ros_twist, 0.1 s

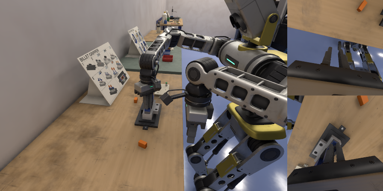R 459 37 93, 0 0 -100, 77 63 0, 9. L 330 300 152, 0 0 -100, -17 -99 0, 21. Base. Camera 466 697 507, 1 -88 -48, -100 -2 0

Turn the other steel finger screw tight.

right_twist: {linear: {x: 0.000, y: 0.000, z: 0.000}, angular: {x: -0.01, y: -0.03, z: -2.07}}
right_gripper: {position: 0.000}
left_twist: {linear: {x: 0.000, y: 0.000, z: 0.000}, angular: {x: 0.00, y: 0.00, z: 0.00}}
left_gripper: {position: 0.021}
cmd_vel: {linear: {x: 0.000, y: 0.000}, angular: {z: 0.00}}
